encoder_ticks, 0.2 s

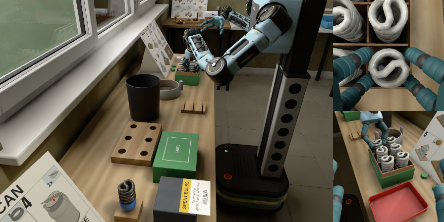R joints -34 32 57 115 -57 98 -160, 301 -363 999, 40 86 -30, 91 -43 0, 112, tips 19 -66 131, 19 66 131, -19 66 131, -19 -66 131. L joints 43 21 -60 107 61 -83 65, 388 -59 862, -3 -46 -89, -100 6 0, 36, tips 19 26 130, 19 -26 131, -19 -25 131, -19 25 131. Torso joints 679. Base. Camera 324 1305 1373, 13 -85 -51, -99 -15 0
1663,2411,2698,3357,1401,3160,222,112,19,-66,131,19,66,131,-19,66,131,-19,-66,131,2538,2281,1360,3262,2740,1107,2792,36,19,26,130,19,-26,131,-19,-25,131,-19,25,131,679,0,0,2048

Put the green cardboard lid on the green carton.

1663,2411,2698,3357,1401,3160,222,112,19,-66,131,19,66,131,-19,66,131,-19,-66,131,2550,2278,1369,3271,2751,1090,2801,35,19,26,130,19,-26,130,-19,-25,131,-19,26,131,679,0,0,2048
